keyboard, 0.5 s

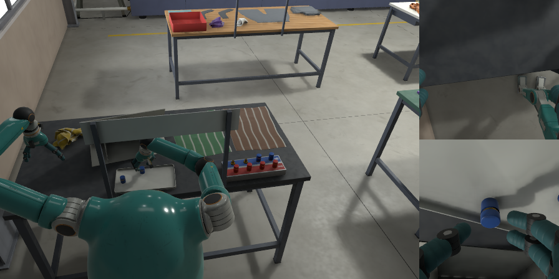R -308 1148 1230, -22 92 31, -82 -1 -57, 37, tips 0 -28 145, 12 27 146, -12 26 147. L -679 949 1053, 0 99 13, 100 0 1, 126, tips 0 75 145, 12 -74 147, -12 -74 147. Base. Camera 1214, 2 62 78, 100 -3 0

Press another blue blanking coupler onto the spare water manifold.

R> a6 f30 w8 j1
